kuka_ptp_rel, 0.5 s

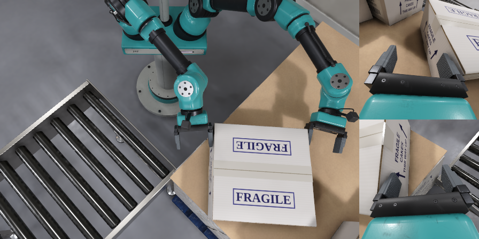R joints -36 48 69 -67 37 72, 801 129 1241, 81 10 -57, 6 -99 -10, 93. L joints 19 34 48 46 38 113, 809 549 1246, 93 -25 -25, -25 -97 4, 93. Camera 1017 70 2102, -33 1 -94, 0 100 1

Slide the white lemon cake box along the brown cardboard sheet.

R: PTP_REL {A1 -0.99, A2 -7.62, A3 9.33, A4 -2.04, A5 0.15, A6 3.13}
R: GRIP(94.0)
L: PTP_REL {A1 2.56, A2 -3.61, A3 0.32, A4 -0.30, A5 4.06, A6 0.94}
L: GRIP(94.0)
